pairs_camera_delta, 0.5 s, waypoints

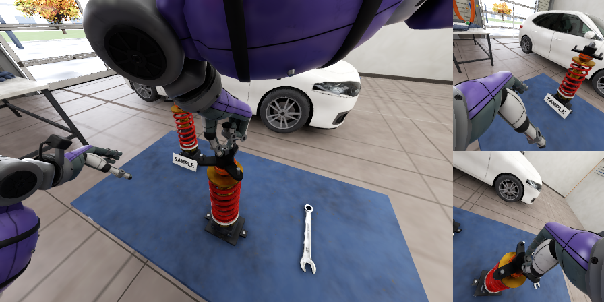R -4 -9 318, -1 76 65, 73 -44 53, 7, tips 12 31 124, 16 61 126, 7 45 63, -10 43 56. L -306 39 441, 48 31 82, 66 48 -58, 96, tips 15 12 123, 21 -105 124, 4 -106 126, -12 -107 122. Base. Camera 1266, 0 -76 -65

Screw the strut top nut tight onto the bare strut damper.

R: position x=+0 y=-1 z=+0 rotation rx=+0.1 ry=-0.1 rz=-0.1 grip=+8 thumb thumb_x=+1 thumb_y=-7 thumb_z=+0 index index_x=+0 index_y=+7 index_z=+0 middle middle_x=+0 middle_y=+0 middle_z=+2 ring ring_x=+0 ring_y=-1 ring_z=+1 | L: position x=+1 y=+0 z=+0 rotation rx=+0.0 ry=+0.1 rz=+0.0 thumb thumb_x=-1 thumb_y=+1 thumb_z=+0 index index_x=+0 index_y=-1 index_z=-1 middle middle_x=+0 middle_y=-1 middle_z=+0 | base forward=+0 left=+0 turn_left=+0.0
